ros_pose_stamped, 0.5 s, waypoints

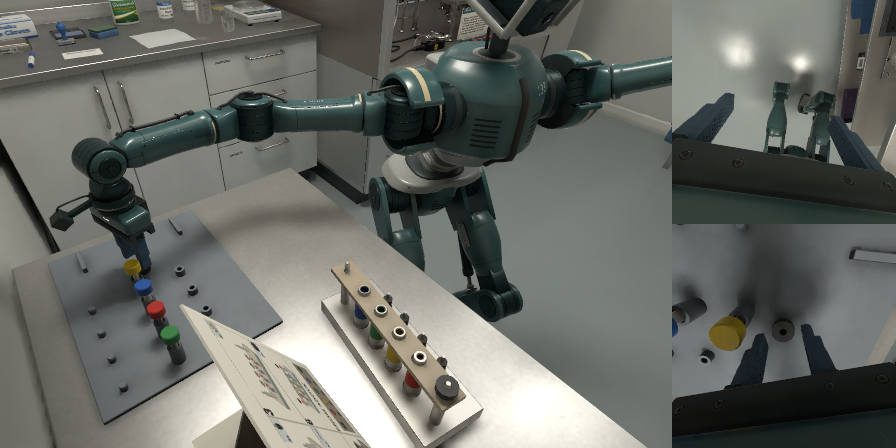R 115 -799 51, 0 0 -100, -81 -59 0, 40. L 377 177 289, 0 0 -100, 0 -100 0, 110. Base. Camera 775 -654 606, -72 28 -63, 35 94 3
right_pose: {position: {x: 0.1147, y: -0.7994, z: 0.0508}, orientation: {x: 0.891, y: -0.455, z: 0.000, w: 0.002}}
right_gripper: {position: 0.0400}
left_pose: {position: {x: 0.3770, y: 0.1772, z: 0.2893}, orientation: {x: 1.000, y: 0.000, z: 0.001, w: 0.000}}
left_gripper: {position: 0.1100}
base: {forward: 0.0000, left: 0.0000, turn_left: 0.000}

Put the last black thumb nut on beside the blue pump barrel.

right_pose: {position: {x: 0.1150, y: -0.7962, z: 0.0215}, orientation: {x: 0.891, y: -0.455, z: 0.000, w: 0.002}}
